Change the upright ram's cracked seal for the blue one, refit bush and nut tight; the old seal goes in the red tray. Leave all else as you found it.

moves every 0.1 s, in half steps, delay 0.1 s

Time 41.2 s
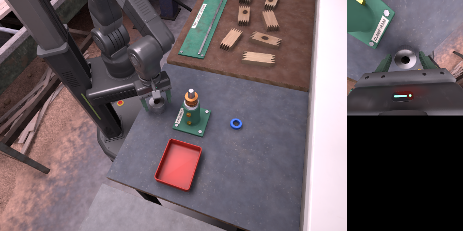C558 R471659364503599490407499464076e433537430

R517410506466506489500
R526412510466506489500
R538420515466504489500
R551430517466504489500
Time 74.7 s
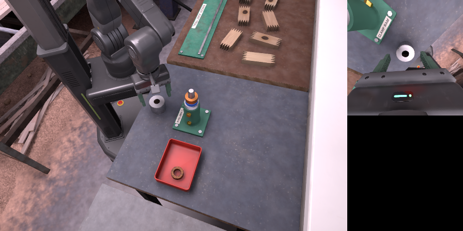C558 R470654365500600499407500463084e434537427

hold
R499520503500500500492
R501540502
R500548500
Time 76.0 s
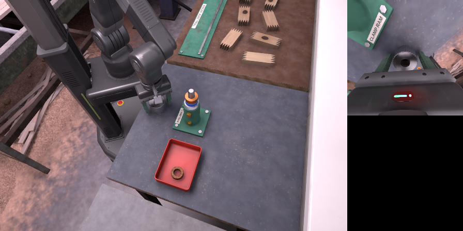C558 R470666364500600500407500463076e441539420

R499500503
hold
hold
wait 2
R503474501500498500500
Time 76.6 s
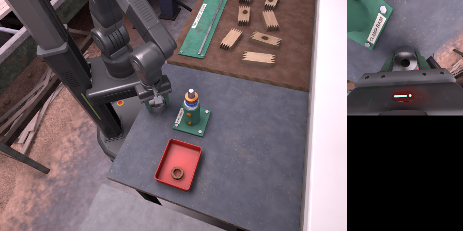C558 R470666364500600500407500463058e441539420

R506448499500496500500
R515422494500494500500
R525406488500492500500
R533402486500492500500
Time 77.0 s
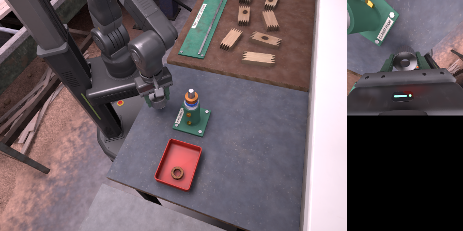C558 R473654363500600500409500460058e437538425

R539406483502492499500
R544410480502492499500
R549412477500492500500
R557418475500492500500
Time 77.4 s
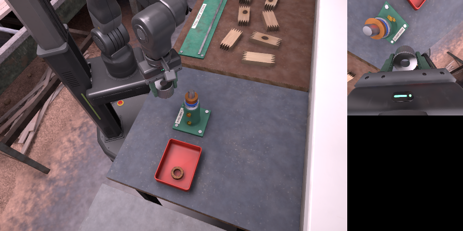C558 R483631358500600500412500453058e435537428

R562428472500494500500
R564450471500494500500
R560472471499494498500
R544492480499496498500
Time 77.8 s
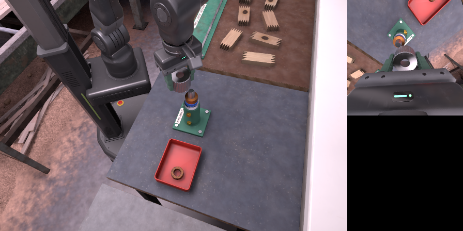C558 R497620351500600501414500449058e442539423

R526504490
R511506496500498500500
R503502498
hold
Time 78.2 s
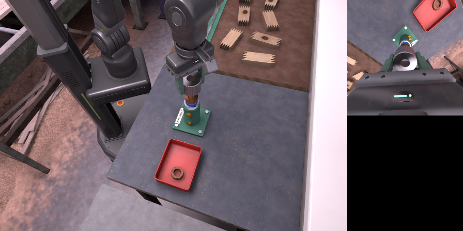C558 R501622349500600501415500448058e445540420

hold
R499504503
R498512501499500498500
R498524501
R498532501
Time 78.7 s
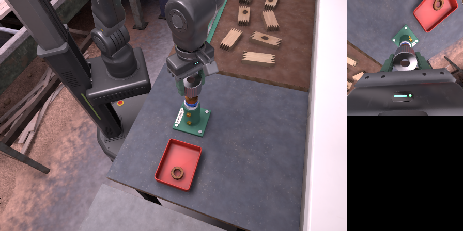C558 R501624349501600500415501448058e446541420

R501540502
R499544503
R499542503
R498536501
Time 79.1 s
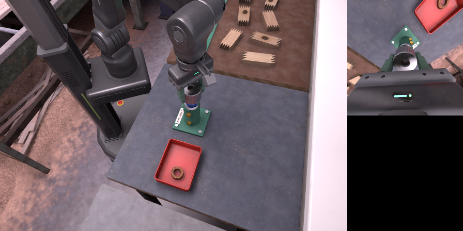C558 R501634349501600500415501448058e448542418

R498524501
R498510501
hold
hold
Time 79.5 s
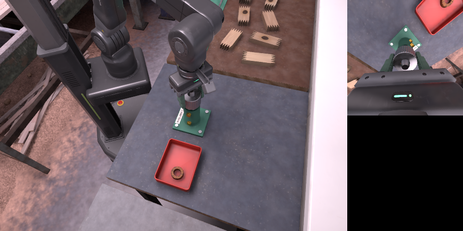C558 R501638349500600500415500448058e449542417

R499504503500544500500
R499504503500590500500
R499504503500604500500
R499504503500606500500
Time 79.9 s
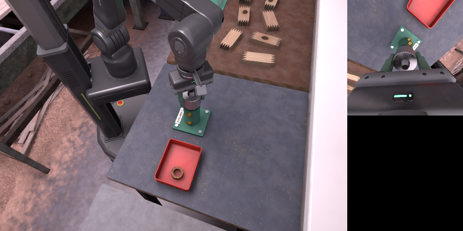C558 R501638349500600500401500487057e449542417

R499504503500606500500
R501504502500606500500
R501504502500608500500
R501504502500608500500
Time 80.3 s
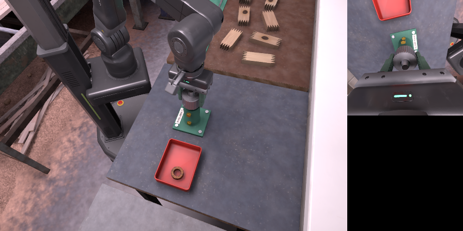C558 R500638349500600500422500562057e449542417

R501504502500606500500
R501504502500606500500
R503504501500606500500
R503504501500606500500
